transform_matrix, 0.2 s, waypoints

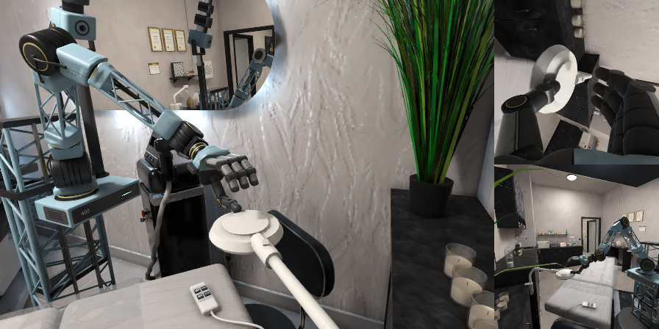R 882 -92 1162, 82 -40 -41, 37 -17 91, 60, tips 0 -43 176, 30 41 178, 0 41 178, -30 41 178. Camera 1202 -693 1444, -42 86 -29, 90 42 -5
matrix: 0.432 0.370 0.823 0.882 0.902 -0.174 -0.395 -0.092 -0.003 0.913 -0.408 1.162; gripper: 0.060; thumb: 0.000 -0.043 0.176; index: 0.030 0.041 0.178; middle: 0.000 0.041 0.178; ring: -0.030 0.041 0.178

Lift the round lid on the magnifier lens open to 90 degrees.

matrix: 0.433 0.365 0.824 0.887 0.902 -0.173 -0.397 -0.098 -0.003 0.915 -0.404 1.189; gripper: 0.061; index: 0.030 0.040 0.178; ring: -0.030 0.042 0.178
